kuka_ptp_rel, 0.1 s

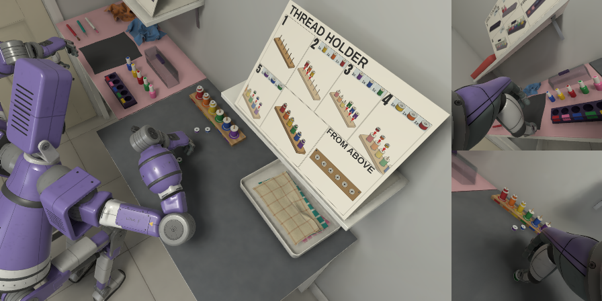R joints 120 77 -48 137 -110 101 -110, 481 -289 48, 4 -1 -100, 95 -31 4, 27, tips 15 26 125, 21 68 125, 4 68 125, -13 68 122. L joints 155 67 -63 128 73 -97 59, 519 245 202, 34 3 -94, -94 -8 -34, 40, tips 15 -19 124, 21 -74 126, 4 -74 125, -13 -74 122. Torso joints 130. Base. Camera -9 -814 1081, 47 31 -83, 55 -84 0

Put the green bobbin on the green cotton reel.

R: PTP_REL {A1 -0.46, A2 0.56, A3 -0.10, A4 0.64, A5 -0.15, A6 -0.50, A7 0.36}
L: GRIP(39.8)
